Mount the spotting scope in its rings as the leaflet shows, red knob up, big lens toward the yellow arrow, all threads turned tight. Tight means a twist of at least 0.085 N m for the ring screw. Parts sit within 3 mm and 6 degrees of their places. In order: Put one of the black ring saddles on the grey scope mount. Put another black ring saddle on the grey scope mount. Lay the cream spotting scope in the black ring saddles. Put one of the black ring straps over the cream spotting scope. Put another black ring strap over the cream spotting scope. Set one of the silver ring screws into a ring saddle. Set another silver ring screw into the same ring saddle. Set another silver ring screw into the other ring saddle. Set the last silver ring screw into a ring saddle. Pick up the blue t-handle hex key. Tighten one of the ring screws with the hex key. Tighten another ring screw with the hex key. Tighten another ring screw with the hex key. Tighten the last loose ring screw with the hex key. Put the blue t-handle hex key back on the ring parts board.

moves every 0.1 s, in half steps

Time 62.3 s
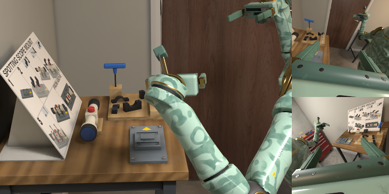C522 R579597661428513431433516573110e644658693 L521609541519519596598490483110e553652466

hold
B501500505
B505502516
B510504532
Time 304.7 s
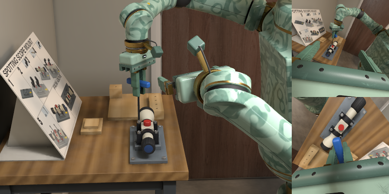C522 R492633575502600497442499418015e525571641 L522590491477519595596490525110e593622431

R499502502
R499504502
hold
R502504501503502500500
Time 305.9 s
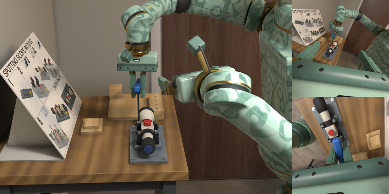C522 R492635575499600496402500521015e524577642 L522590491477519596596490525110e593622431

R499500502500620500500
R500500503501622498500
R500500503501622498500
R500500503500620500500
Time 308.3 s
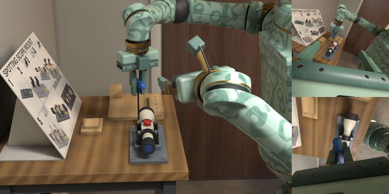C522 R491633577498600502584500554015e523584641 L522590491477519596596490525110e593622431

R501498498500380500500
R501498498502380501500
R500498497502378501500
R500498497500380500500
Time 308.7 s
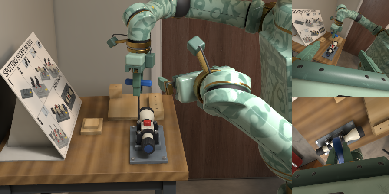C522 R491633576496600501511500599015e524579642 L522590491477519596596490525110e593622431

R501500498500380500500e502492504
R503498500500378500500
R504500498500378500500
R503498500500380500500
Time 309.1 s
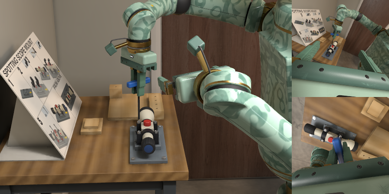C522 R492633576497600498430499571015e524577643 L522590491477519596596490525110e593622431

R503498500500380500500
R503498500500380500500
R503500500501378498500
R502498501503378500500
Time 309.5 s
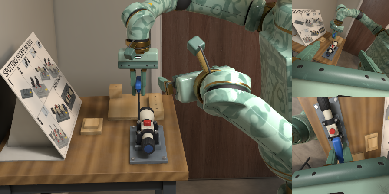C522 R492633575500600496401499490015e525574642 L522590491477519595596490525110e593622431

R504500501500382500500
R503500502500396500500
R502498501500414500500
R502498501500448500500
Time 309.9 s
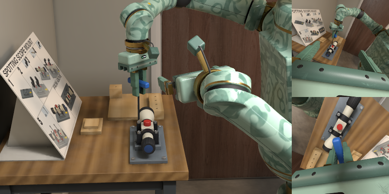C522 R492633576501600497436499424015e525571641 L522590491477519595596490525110e593622431

hold
hold
hold
hold
R500502500
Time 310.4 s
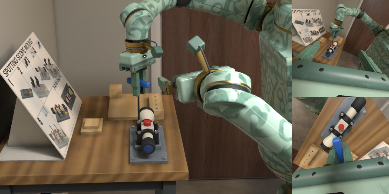C522 R492633576502600498442499419015e525571641 L522590491477519596596490525110e593622431

R500508500500500497500
R500510500
R500508500500508500500
R501504498500542500500
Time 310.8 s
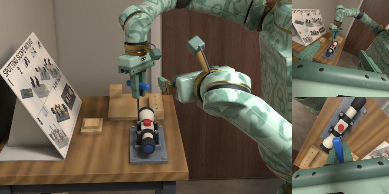C522 R492635576502600497437499422015e525572641 L522590491477519595596490525110e593622431

R500502500500578500500
R498502499500602500500
R498502499500614500500e498520509
R497500500500618500500
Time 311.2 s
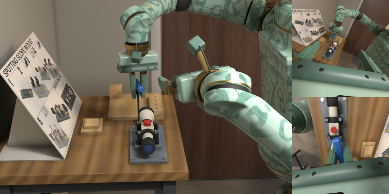C522 R492635575500600496401500488015e524575642 L522590491477519596596490525110e593622431

R499500502499622502500
R499500502499622502500
R499500502500622500500
R499500502500620500500
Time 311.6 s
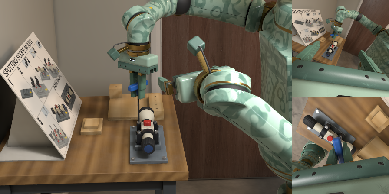C522 R491635576497600497428500570015e524578643 L522590491477519596596490525110e593622431

R499500502500620500500
R499500502500622500500
R500500503500622500500
R500500503500620500500
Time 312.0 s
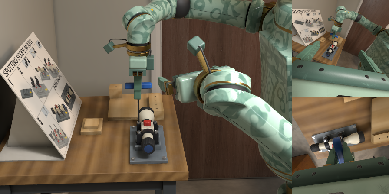C522 R491635576496600500509500600015e523581642 L522590491477519596596490525110e593622431

R502500501500620500500
R502500501500622500500e494526491
R502500501500620500500
R502500501498620499500
